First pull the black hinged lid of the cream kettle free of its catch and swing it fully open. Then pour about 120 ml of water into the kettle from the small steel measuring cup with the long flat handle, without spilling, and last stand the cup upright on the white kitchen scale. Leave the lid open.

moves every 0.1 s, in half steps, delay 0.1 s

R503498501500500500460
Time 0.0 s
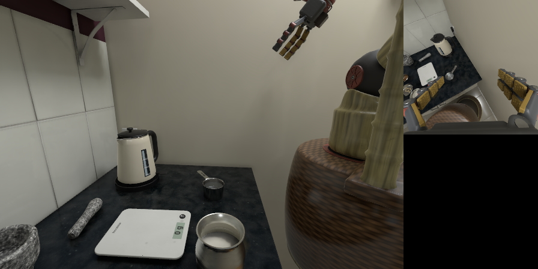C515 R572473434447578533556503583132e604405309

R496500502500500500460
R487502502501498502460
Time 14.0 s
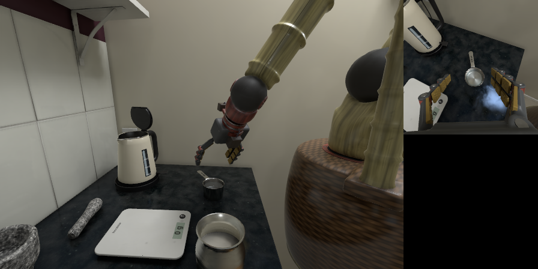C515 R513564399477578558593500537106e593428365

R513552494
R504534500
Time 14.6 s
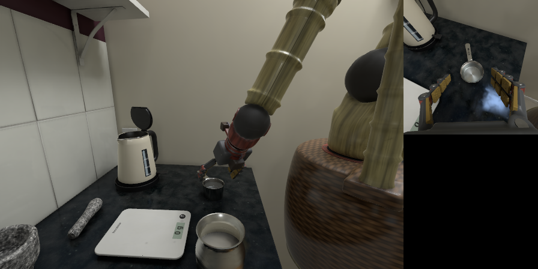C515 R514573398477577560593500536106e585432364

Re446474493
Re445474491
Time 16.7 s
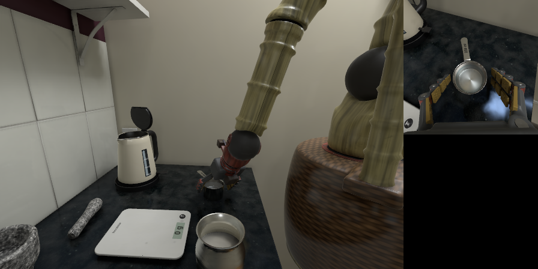C515 R512590407477577560594500535106e567440366

hold
hold
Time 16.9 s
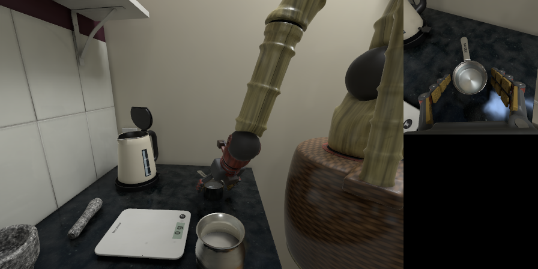C515 R512589407477577560594500535106e567440366

R502498499
R502498499502500499463
hold
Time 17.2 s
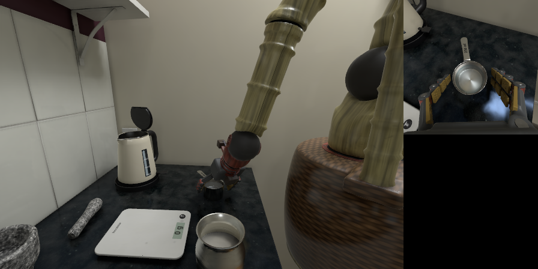C515 R511590407477577560594500535106e567440366

hold
hold
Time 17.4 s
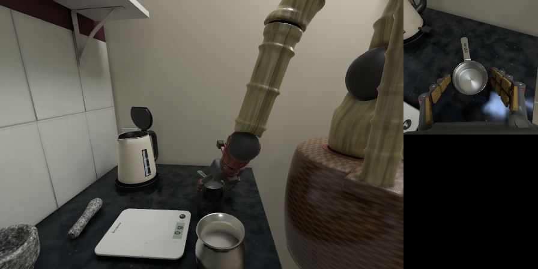C515 R511590407478576560594499535106e567440366

hold
hold
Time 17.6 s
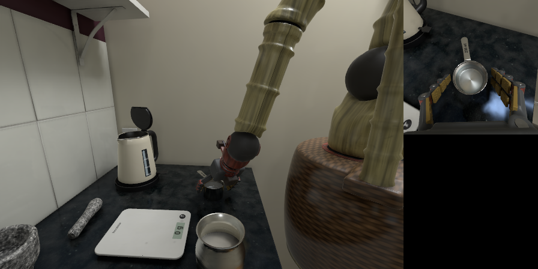C515 R511590407478576560594499535101e567440366

hold
hold
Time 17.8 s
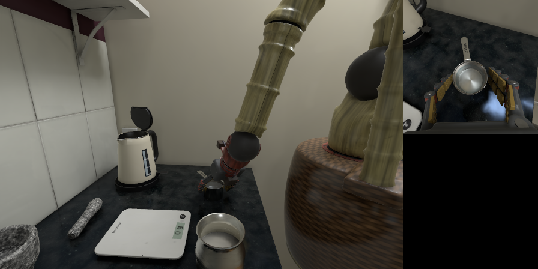C515 R511590407478576560594500535089e567440366

hold
hold
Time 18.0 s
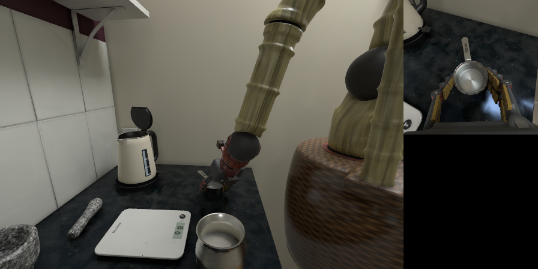C515 R511590407478576560594500535077e567440366

hold
hold
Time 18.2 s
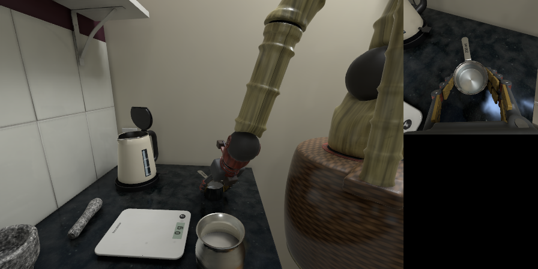C515 R511590407478576560594500535077e567440366

R504496500500500500490
R504494500
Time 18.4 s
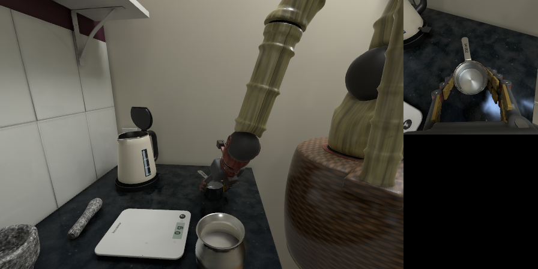C515 R511590407477576560594500535076e567440366

R503488501
R502478499
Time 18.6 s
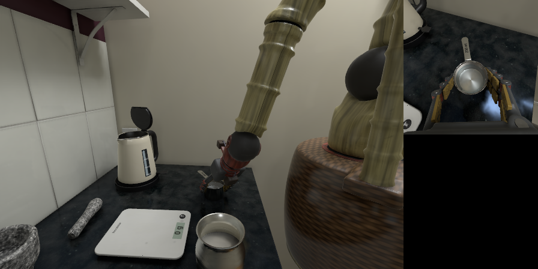C515 R512589407478577560594499535076e567440366

R499466498
R496454497
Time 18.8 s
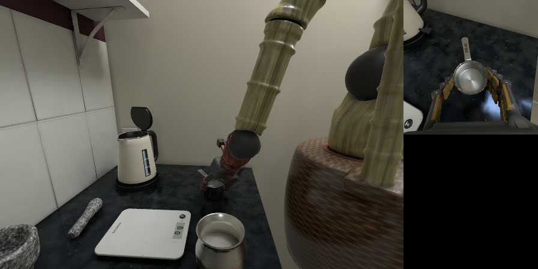C515 R512588407478577560594500535076e568439366

R488442497501498502500
R475432499501494502500
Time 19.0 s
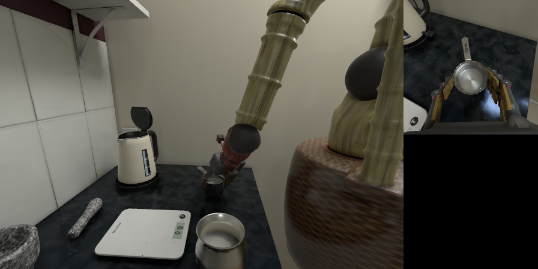C515 R511582407477577560593500536076e571433366

R461426501500492500500
R447422501500490500500
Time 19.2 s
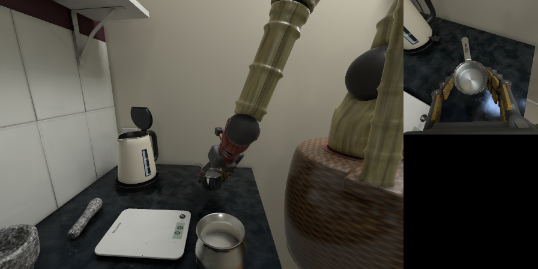C515 R509577406476576560593500537076e572431366

R435422503500488500500
R426424507500484500500
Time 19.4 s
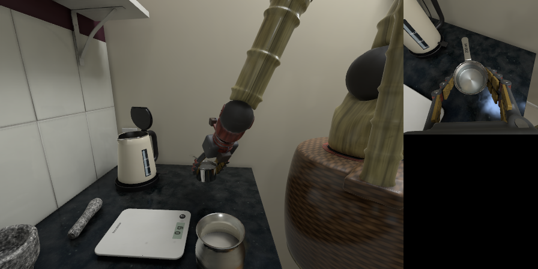C515 R503569407474577559591500541076e573425366

R418426511501482502500
R417426511501482502500
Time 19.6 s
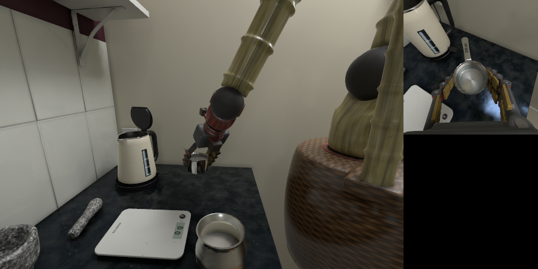C515 R493560408470577556588500547076e572419368

R418428513501484502500
R414430515501484502500
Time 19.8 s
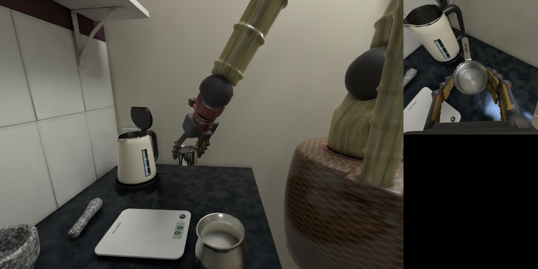C515 R483553409466577554585500553076e571416369

R412434520501482502500
R411438523501482502500
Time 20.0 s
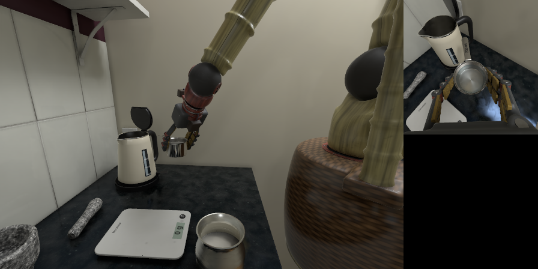C515 R476548410464577553583500556076e569415369

R410442526501482502500
R411444527501482502500
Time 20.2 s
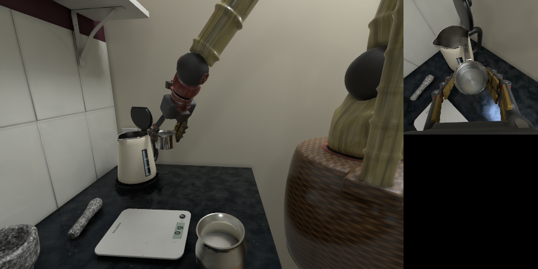C515 R464540414460577550578500563076e564412372

R413448527501484502500
R420454528501486502500
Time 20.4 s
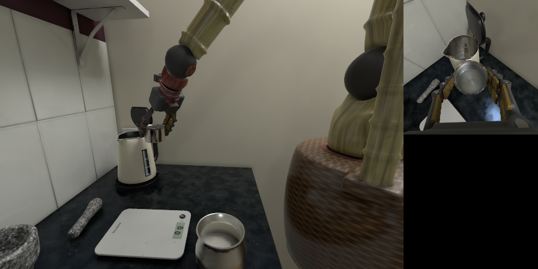C515 R454535417457577547573500568076e559411374

R430460525502488504500
R443468521500488504500
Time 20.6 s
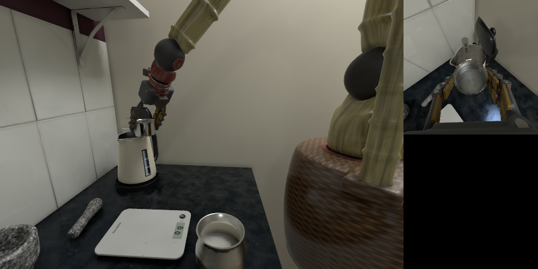C515 R447532419456577545571499571076e557410375

R462476514501492502500
R478482510501494502500
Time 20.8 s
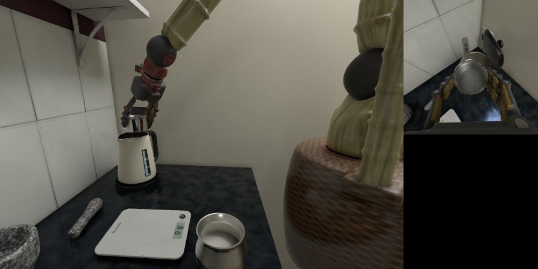C515 R439529422452577543567500574076e553410377

R491488504
hold
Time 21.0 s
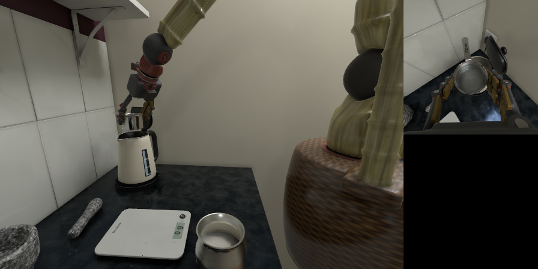C515 R437528423452577542566500575076e552410377

hold
R504496498
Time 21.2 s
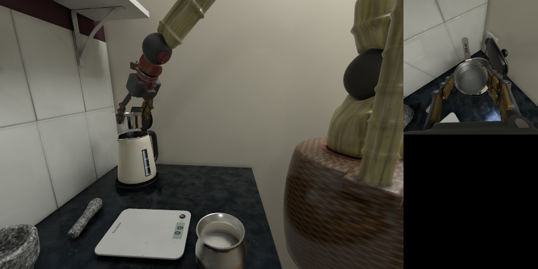C515 R437527423451576542566500575076e552410377

hold
hold
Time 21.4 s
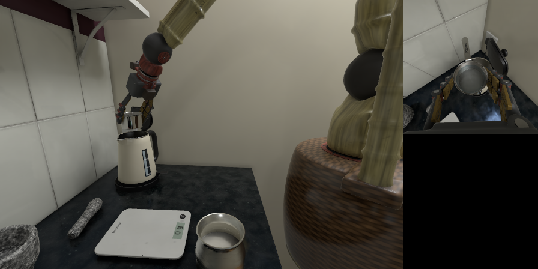C515 R437527423451576542566500575076e552410377

hold
hold
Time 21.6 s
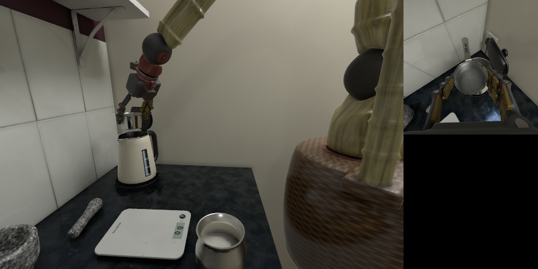C515 R436528423451576542566500575076e552410377

R504494500
R503496501
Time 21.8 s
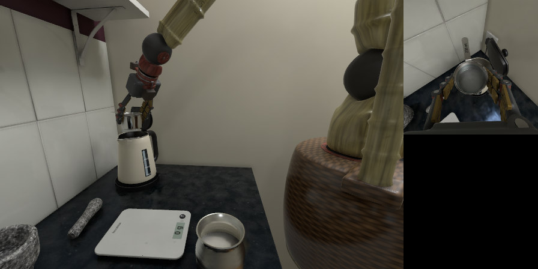C515 R436527423451576542566500575076e552410377

R496500506502500504500
R489504514505500506500
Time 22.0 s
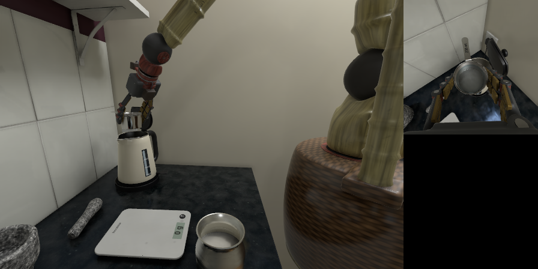C515 R436527423451576542566500575076e552410377

R478510524509500509500
R470514530511502513500
